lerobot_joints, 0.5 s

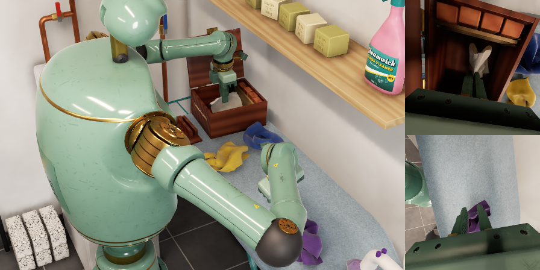R joints 61 67 -74 132 -138 76 -53, 386 -206 998, 28 31 -91, 94 10 33, 23. L joints 49 49 -44 96 103 -122 73, 482 336 976, 5 1 -100, -3 -100 -1, 4. Torso joints 404. Base. Camera -268 -1173 2016, 33 75 -58, 91 -41 -1
{"right_j1.pos": 61.5, "right_j2.pos": 66.5, "right_j3.pos": -74.5, "right_j4.pos": 132.2, "right_j5.pos": -138.5, "right_j6.pos": 75.6, "right_j7.pos": -53.3, "right_grip.pos": 21, "left_j1.pos": 49.1, "left_j2.pos": 49.4, "left_j3.pos": -43.9, "left_j4.pos": 96.1, "left_j5.pos": 102.9, "left_j6.pos": -121.9, "left_j7.pos": 72.6, "left_grip.pos": 3, "t1.pos": 403.8, "forward.pos": 0.0, "left.pos": 0.0, "turn_left.pos": 0.0}

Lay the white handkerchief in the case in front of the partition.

{"right_j1.pos": 61.5, "right_j2.pos": 66.5, "right_j3.pos": -74.5, "right_j4.pos": 132.3, "right_j5.pos": -138.5, "right_j6.pos": 75.6, "right_j7.pos": -53.3, "right_grip.pos": 21, "left_j1.pos": 47.6, "left_j2.pos": 48.7, "left_j3.pos": -44.1, "left_j4.pos": 90.1, "left_j5.pos": 98.9, "left_j6.pos": -120.6, "left_j7.pos": 66.6, "left_grip.pos": 6, "t1.pos": 403.8, "forward.pos": 0.0, "left.pos": 0.0, "turn_left.pos": 0.0}
